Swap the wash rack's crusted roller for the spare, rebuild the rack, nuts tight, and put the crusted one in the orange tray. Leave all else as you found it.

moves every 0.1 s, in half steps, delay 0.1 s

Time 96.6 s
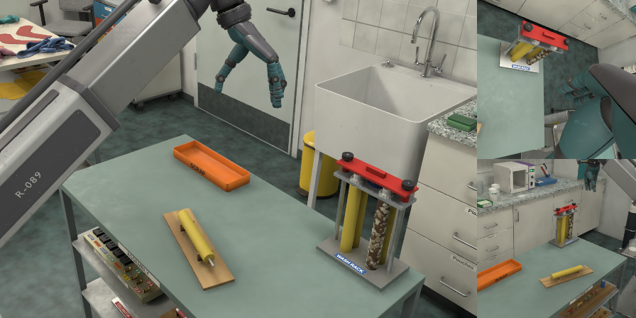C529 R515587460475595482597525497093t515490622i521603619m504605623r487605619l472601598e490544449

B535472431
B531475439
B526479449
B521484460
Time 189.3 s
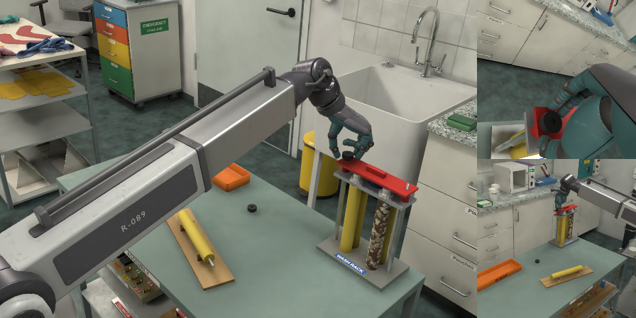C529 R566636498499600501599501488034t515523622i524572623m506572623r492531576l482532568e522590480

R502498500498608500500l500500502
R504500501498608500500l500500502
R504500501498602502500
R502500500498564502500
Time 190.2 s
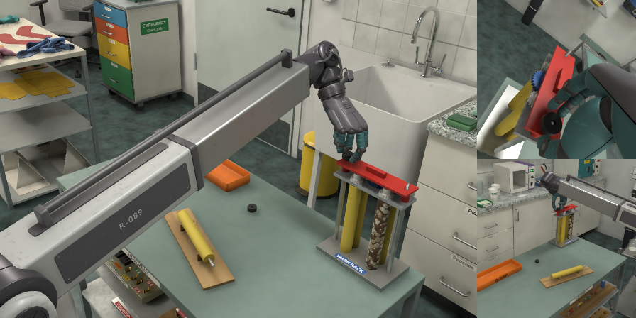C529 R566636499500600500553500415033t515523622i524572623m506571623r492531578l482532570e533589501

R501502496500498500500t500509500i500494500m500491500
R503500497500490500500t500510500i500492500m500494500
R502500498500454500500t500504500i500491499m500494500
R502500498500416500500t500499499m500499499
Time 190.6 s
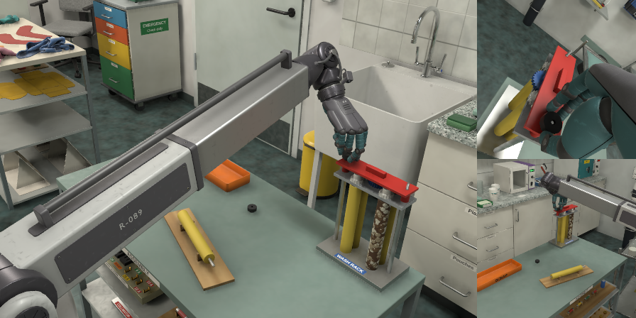C529 R567636498500600500559500419022t515529623i524566623m506565624r492531578l482532570e530589499

R500500498500396500500t501506498i500497499m500496498r500500499
R500500500500392500500t501513496i499496499m500494497r500499496l501500498
R500498500500392498500t501519494i498493498m500492497l502499496
R500498498502392498500m500491497r500499496
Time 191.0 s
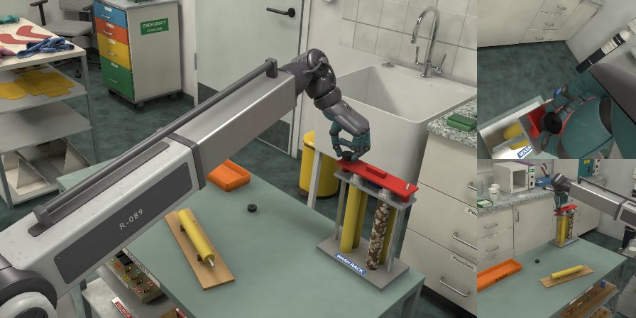C529 R566636498499600499598501481020t515530622i524565623m506564623r492531577l482532569e522590480

R500498498502392500500t501516495r500499496l502499496
R502498498502392500500i499491498r500499496l501499496
R502498498502394500500m500490496r500499496l501499496
R502498498504394501500r500499496l501499496
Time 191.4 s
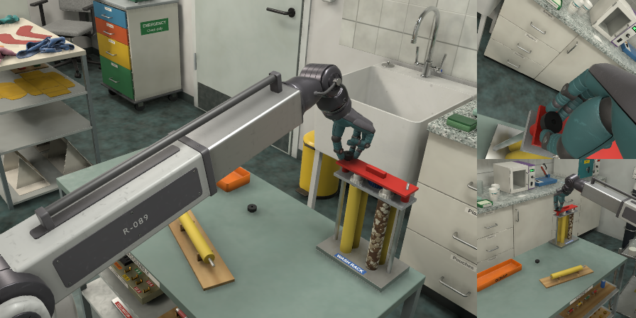C529 R566636498499600498582502557019t515530622i524565623m506564623r492530573l483530563e529590463

R502498498504392501500r500499496l501500497
R502498498502392500500r500499496
R500500498502392502500r500499496l500501498
R500500498502400502500
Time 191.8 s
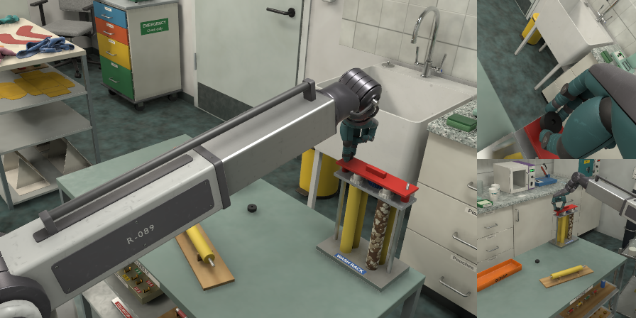C529 R566636498501600499517501599019t516530622i524565623m506564623r492529569l484530560e548590457

R500498500502436502500r500500496l500501498
hold
R500498498
R500498498500500502500t500516495m500492497r500500497
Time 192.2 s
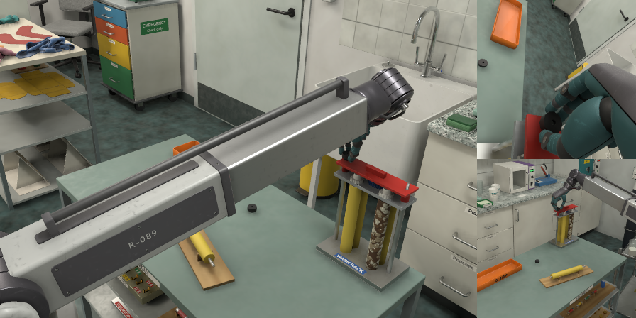C529 R566636499501600500479500598019t516530622i524564623m506563623r492528565l483531557e555590459

hold
Rt500510497i499495499m500494498r500500498
Rt500504499i500498500m500498499r499500500
R501498496500502500500t501500500i500501500m500501500r500500501
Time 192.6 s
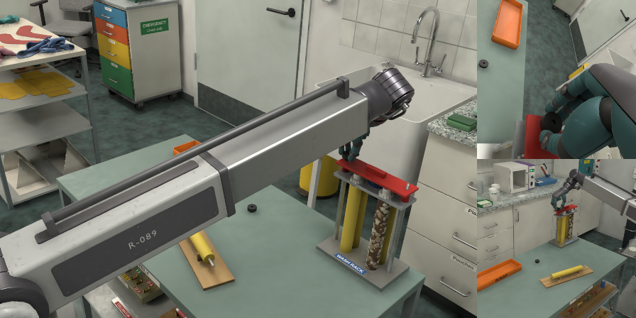C529 R566636498500600500479500598020t515530622i524565623m506564623r492528564l483531557e556590459

Rt500499500
R500498498500508500500i500501500
R500498498500544500500t500499500m500500499
R500498498500584500500t500497500i500503500m500503500
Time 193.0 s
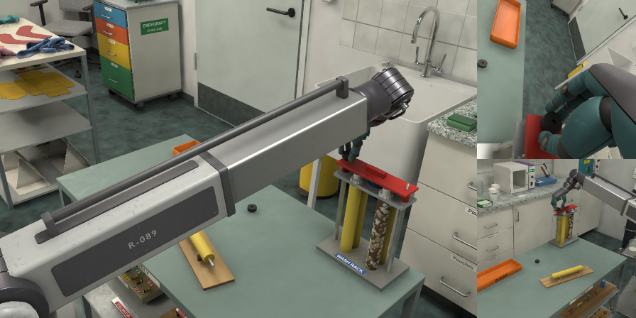C529 R567636498500600499486501599023t515528623i525567623m506565623r492528566l483531557e552589458

R498498498502604500500t500494500i500505500m500507500r500500503l500499503
R500498498502608498500t500495499i499505500r500500505l499500505
R500498498500608498500t500498500i499502500m501503500r499502508l499501510
R500498500500608498500
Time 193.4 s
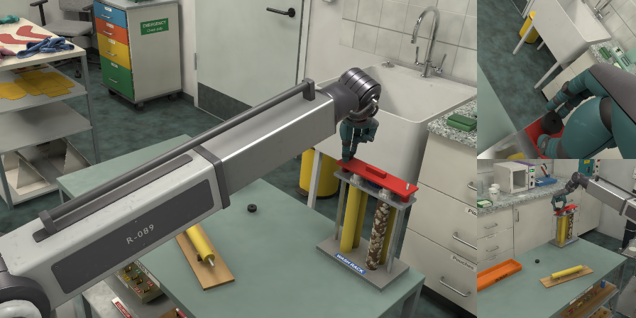C529 R566636498499600499557501582034t515523622i524571623m506572623r492528569l483531560e533590460

R500498500500608498500t500501500r499502507l500502507
R502498500500608498500r500501503l500501502
R502498500498606498500r500501503l500501502
R504498501498606498500l500500502
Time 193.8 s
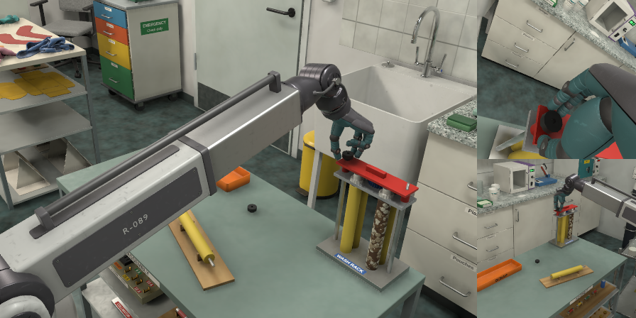C529 R566636498498600501598502517033t515524622i524571623m507571623r492531577l482532568e522590475

R504498501498608498500l500500503
R504500501498610500500
R502500500498608502500
R502500498498602502500
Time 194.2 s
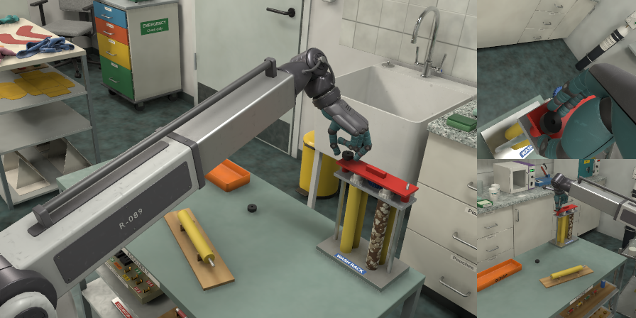C529 R566636498500600501575501434032t515524622i524571623m507571623r492531578l482532570e527589495

R502498498496564499500
hold
hold
R502500498500500502500
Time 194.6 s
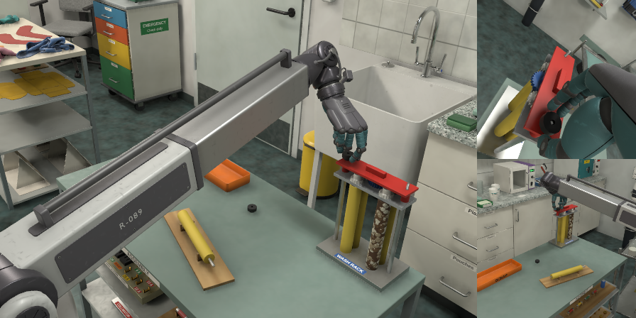C529 R566636498500600500554499416032t515524622i524571623m507571623r492531579l482532570e532589501

hold
Rt500502500i500497500m500497500
R502500498t500506500i500494500m500494500
R502502498t500509500i500493500
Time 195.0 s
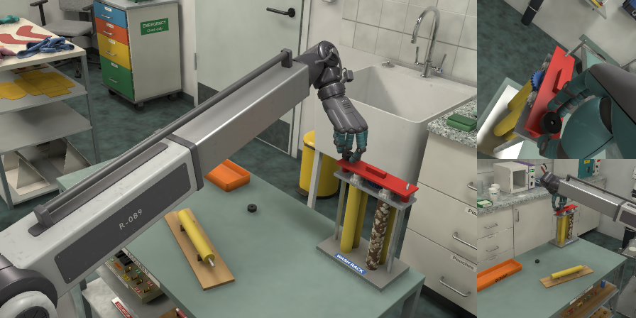C529 R566636498500600499553500415030t515525622i524570623m507570623r492531579l482532570e533589502

R502502498500498500500t500505500i500493500m500494500
R503500497500490500500t500499500i500494499m500494500
R503500497500454500500t500504499i500497500m500497499r500500499
R500500498500416500500t501512496i499495499m499496498r500499497l501500498
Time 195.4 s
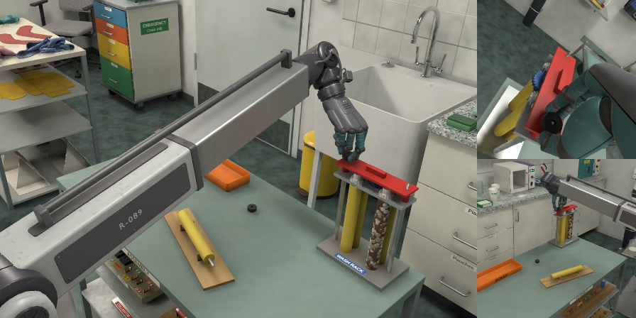C529 R567636498499600499565500424022t515527623i524563623m507564624r492531578l482532570e530589499

R500500500500398500500t501519494i499494499m499495497r500499496l501499496
R500500498502392500500i499492498m500494497r500499496l502499496
R500500498502392498500i499491498m500493497r500499496l501499496
R503500497502392498500m500492497r500499496l501499496
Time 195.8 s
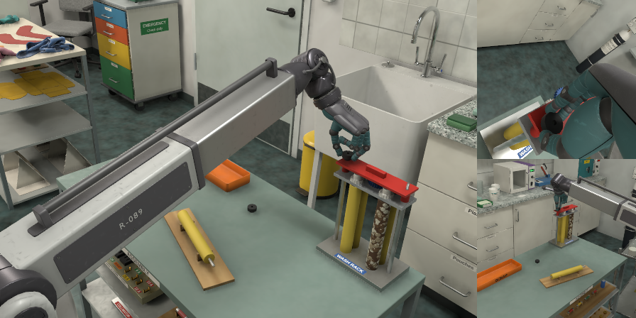C529 R566636499499600499598501482020t516529622i524564623m506565623r492530575l483531566e522590480

R502498498500394498500r500499496l501499496
R503498497502392498500r500499496l501500496
R503500497502394500500r500499496l501500496
R503500497502392500500
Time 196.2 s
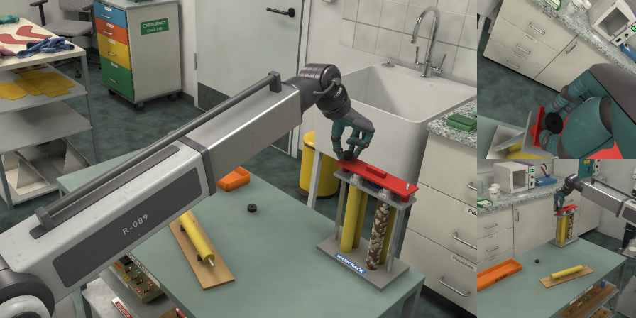C529 R566636499500600499576501565019t515530622i524563623m506565623r492529570l484530560e529590463

R503500497502392500500r500499496l500500498
R505500497502392500500
R504500499502394502500r500500496l500501498
R502500498502400502500
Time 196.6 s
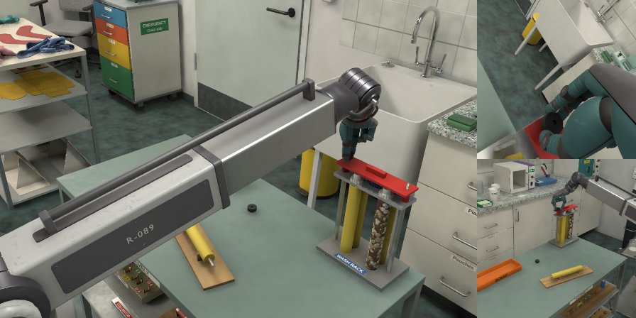C529 R566636498501600499517501599019t516529622i524563623m506565623r492528567l483530558e547590457

R502500498502434502500
Rr500500497
R502500498500496502500
hold
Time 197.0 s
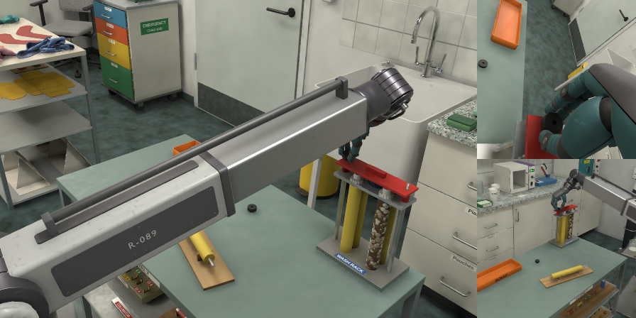C529 R566636498500600500479500598019t516529622i524563623m506564623r492528565l483531556e555590459

Rt500512496i499494499m500495498
R502498498t500504499i499498500m500498500r500501500
Rt500499500i500501500m500501500r500500501
R502498498500502500500
R503498497500510500500i500501500
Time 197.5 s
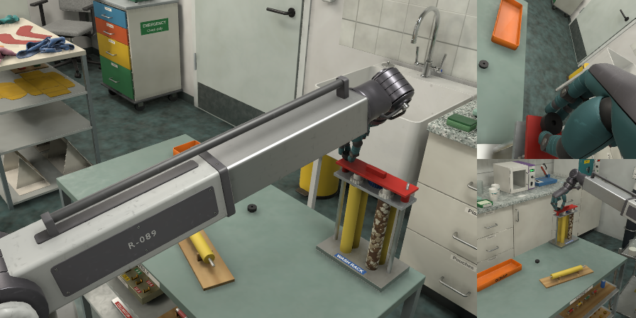C529 R566636498500600500479500598023t516527622i524565623m506566623r492529565l483531556e555589459

R502500498500546500500t500499500i500501500m500501500r500500499
R500500498500584500500t500497500i500503500m500503500
R498498498500602500500t500494500i500508500m500506500r500500503l500499504
R500498498502608498500t500496500r499501506l499500505
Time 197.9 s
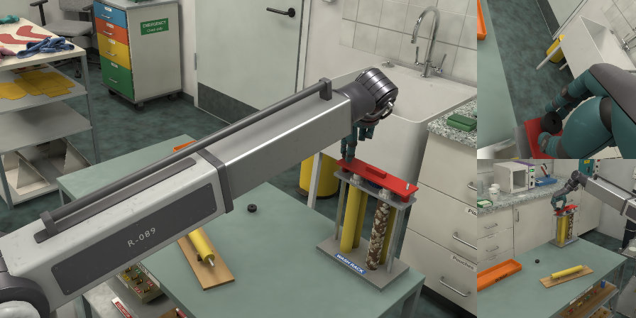C529 R566636498498600499540501592032t516524622i524570624m506570623r492528567l483531558e542590457

R500498498500608498500t500498500i499504499m500503500l499501510
R500498500500606498500l499501508
R500498502500606498500t500501500i500499500r500501503l500500503
R502498502500608498500i500499500r500501503l500501502
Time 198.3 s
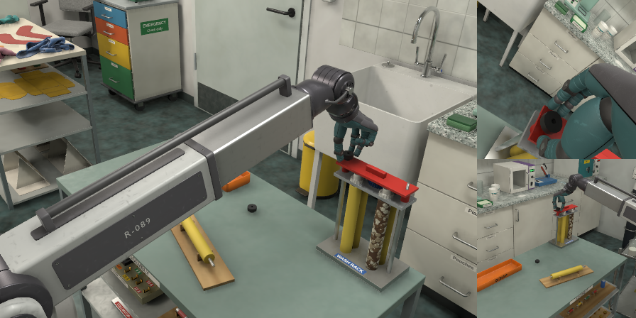C529 R566636498498600500589502545034t516523622i524572623m506572623r492530573l482531565e526590466

R502498500498608498500r500501503l500501502
R502498500498608498500r500501503
R502498500498608500500r500501503l500501502
R502500498498608500500l500500504
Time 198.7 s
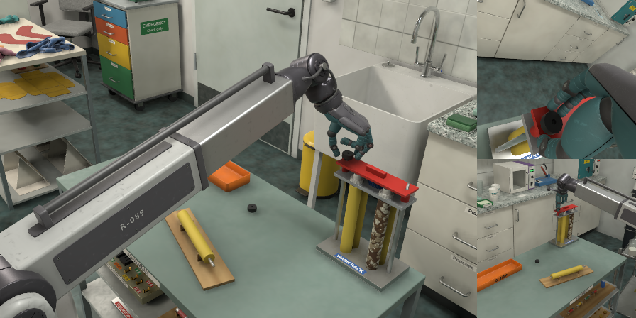C529 R566636499499600501595501469033t516524622i524571623m506572623r492531576l482532567e523589485

R504500499498610500500
R504500499498602502500
R502500500496564501500
hold
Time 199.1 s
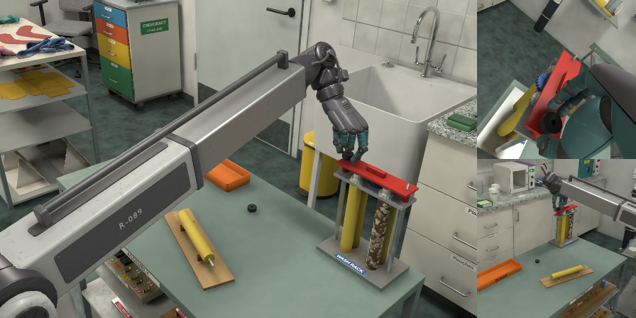C529 R566636499500600500554500416033t516524622i524571623m506572623r492531578l482532571e532589501

R500498498
R500498498500500502500
hold
R502500498t499502500m500498500
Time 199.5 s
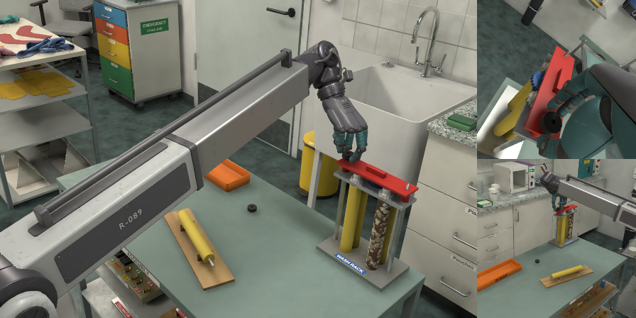C529 R566636499500600500553500416033t516524622i524571623m506572623r492531578l482532571e532589502

R503500497t499506500i500496500m500494500
R503502497t500509500i500493500m500491500
R503502497500498500500t500505500i500490500m500494500
R502500498500490500500t500500499i500496500m500494500
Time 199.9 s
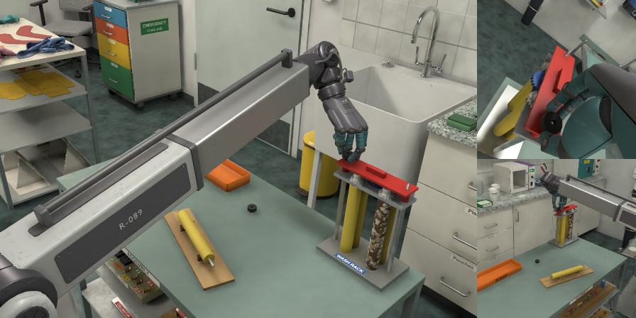C529 R567636498500600499555500416022t515528623i524565623m506565624r492531578l482532571e533589501

R502500498500454500500t500504499i499500500m500497499
R500500498500416500500t501511497i499498499m500496498r500499497l501500498
R500500498502398500500t502517495i499495499m500493497r500499496l502499496
R500500498502392500500t501517494i499493498m500492496r500499496
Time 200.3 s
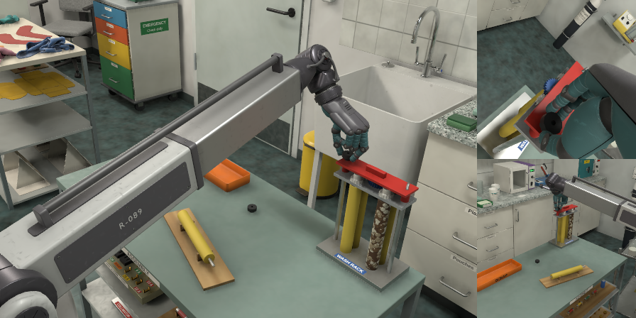C529 R566636498499600499588501453020t516530622i524565623m506565623r492531576l482532569e525590490

R500498498500392498500t500517494m500491496r500499496l502499496
R502498498500392498500i499493498r500499496l502499496
R502498498502394498500t500515495r500499496
R502498498502394500500r500499496l501499496
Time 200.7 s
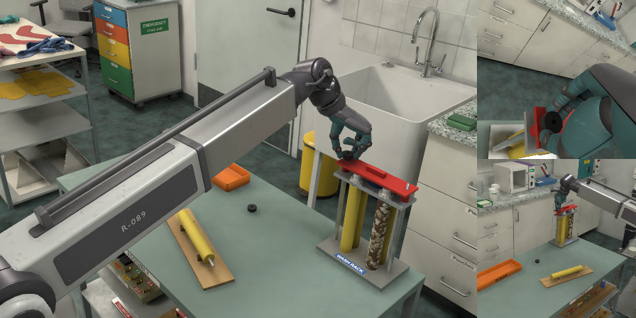C529 R566636498499600498592501540020t516530622i524565623m506565623r492530572l484530563e524590470

R502498498502394500500r500499496
R502498498502392500500
R502498498504392501500t500515495r500499496l500500498
R502498498503392503500
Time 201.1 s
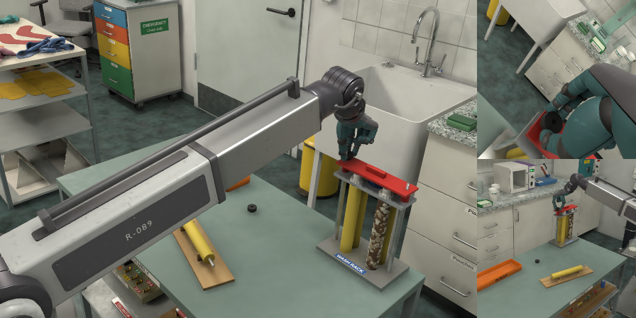C529 R566636498500600498545501589020t515530622i524565623m506565623r492529569l484530560e538590458

R502498498502394502500r500499496
R502498498502400502500l501501499
R502498500502436502500
R502498498502476502500
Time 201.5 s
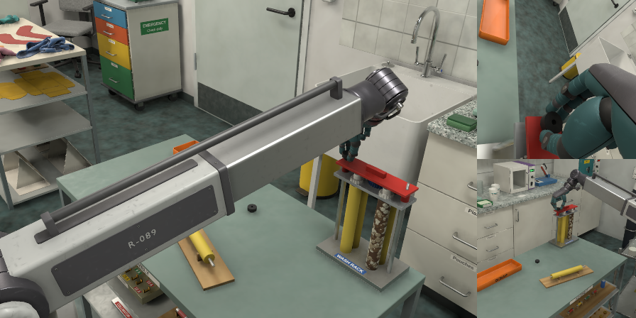C529 R566636498501600500481500598020t516530622i524565623m506565623r492528566l484530558e555589459

Rm499491497r499501498l500501499
Rt499514496i499494499m499492498
Rt499508498i500497500m500495499r500500499
Rt500503499i500499500m501499499l500500501
R500498498t501500500i500500499m501500500r500499501
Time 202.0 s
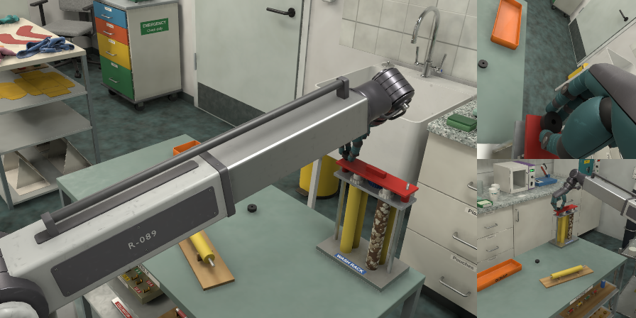C529 R566636498500600500479500598021t516529622i524565623m506565623r492528565l483531557e556589459

Rt500499500i500501500m500501500
R500498498500508500500
R500498498500544500500t500499499i500501500m500501499
R500498498500580500500t500497500i500503500m500503499
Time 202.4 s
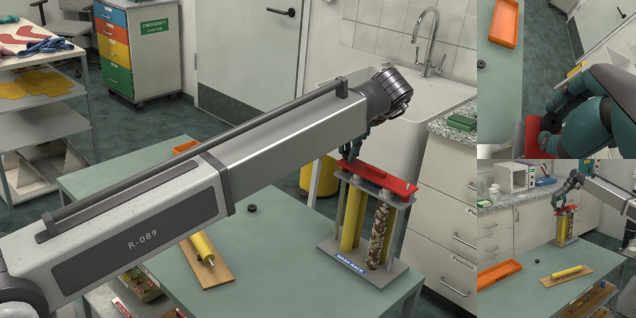C529 R566636498500600500501500600024t516527622i524567623m506567623r492527566l483531557e552589458

R498498498500598500500t500495500i500505500m500505500r500501503l500500504
R500500498500602500500m500504500r500500503l500501505
R500500498500604498500t499498500r500502507l500501508
R500498500500602498500m500501500l500500504
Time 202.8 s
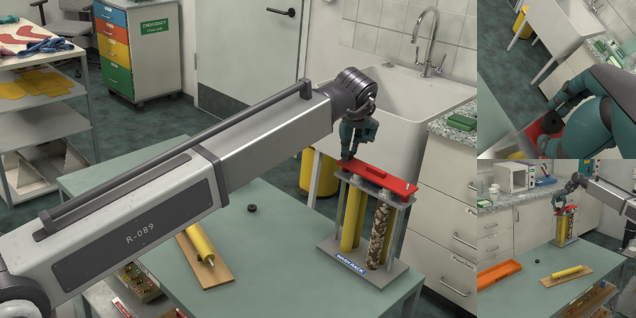C529 R566636498498600499562502579033t516523622i524571623m506571623r492528570l483531562e534590459

R500496500500602498500l500500506
R502498500500602498500r499501503l500501506
R502498500498604498500r499501503
R502498498498602498500l500501502
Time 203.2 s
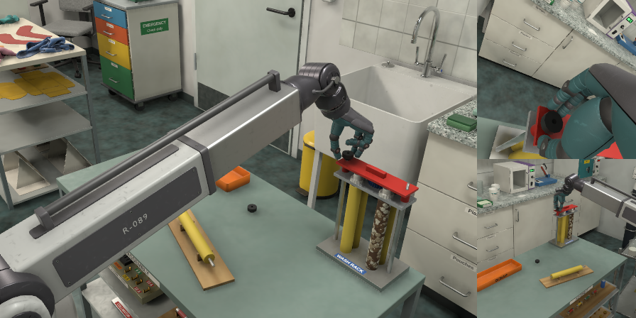C529 R566636498498600500599502515033t515523622i524572623m506571623r491530576l482532569e523590473

R504498499498602498500r500501502l500501502
R504500501498596500500r500501501
R502500500498560500500
R502500498498524500500
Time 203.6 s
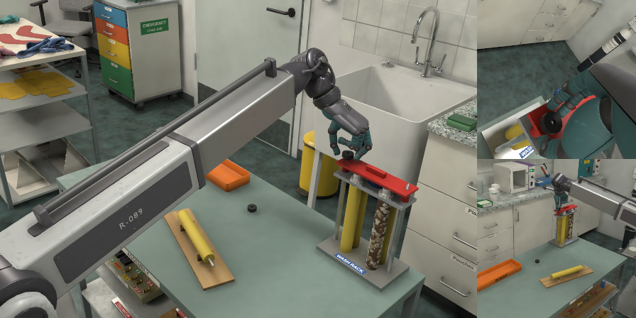C529 R566636499500600501589501454033t515523622i524572623m506571623r491531578l482532570e524589489

hold
R502500498498500500500
hold
hold
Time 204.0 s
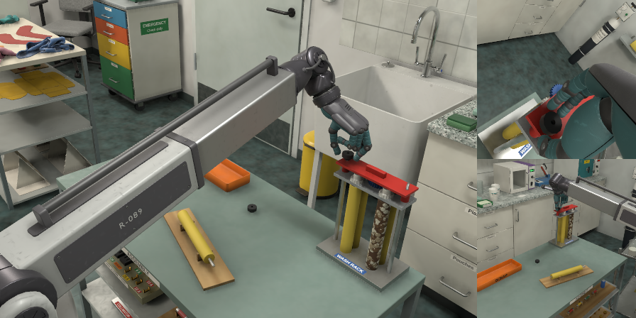C529 R566636498500600500588500452033t515523622i524572623m506571623r491532578l482532570e524589490

Rt500503500i499498500m500498500
R502500498t500506500i499494500m500495500
R502502498500498500500t500509500i500491500m500491500
R502500498500490500500t500505500i500494500m500495500
R502500498500458500500t500500499i500494500m500499500
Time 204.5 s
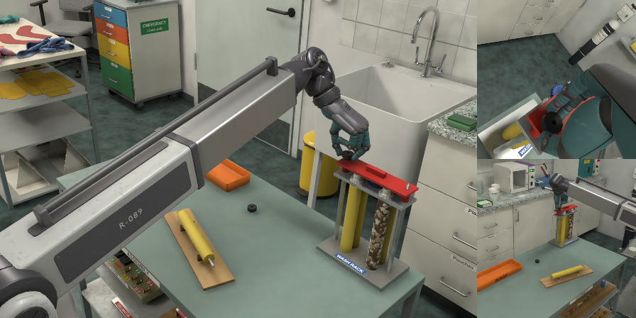C529 R567636499500600500589500455022t515529623i524565623m506566624r491532578l482532570e524590489

R500500498500422502500t500505498i499498500m500497499
R501500496500406500500t501511496i499496499m500494498r500499496l501499498
R501498496502400500500t501517495i499494499m500492497l501499496
R501498496502402500500i499493498r500499496l502499496
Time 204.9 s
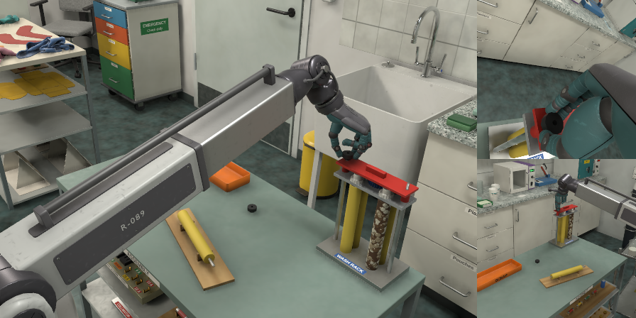C529 R566636499499600499599501517020t516530622i523564623m506565623r491531576l482532568e523590473

R503498497502402498500t500515495i499492498m500492497r500499496l502500496
R503498497502400498500r500499496l502500496
R503498497502400500500t499515495r500499496l501499496
R505498497500402500500r500499496l500499496
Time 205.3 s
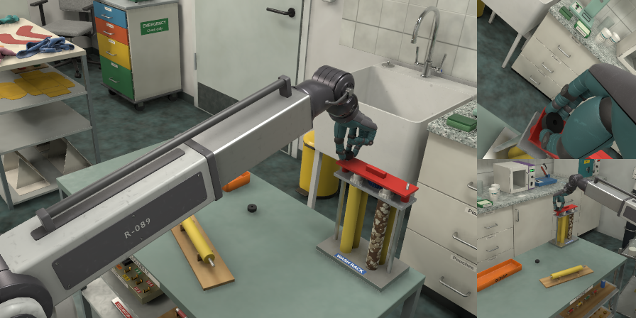C529 R566636499500600499562501578019t515531622i524563623m507565623r492530572l484531563e533590460

R505498497502408500500r500499496l500499496
R504498499502440502500
R504498499502476502500t501515495m499491497r500499496l501500498
hold
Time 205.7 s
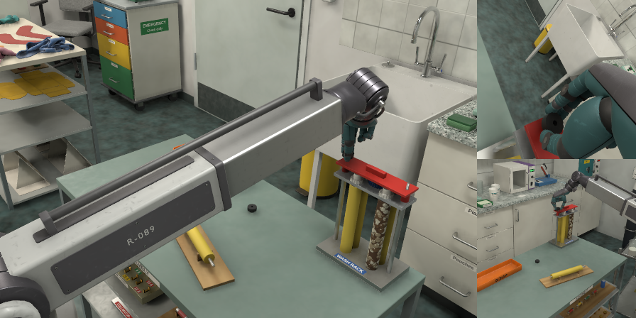C529 R566636499500600500522500598019t515530622i524563623m506565623r492528568l484530558e544590457

Ri499494499r500500496l500501499
hold
hold
R504496499r500500497
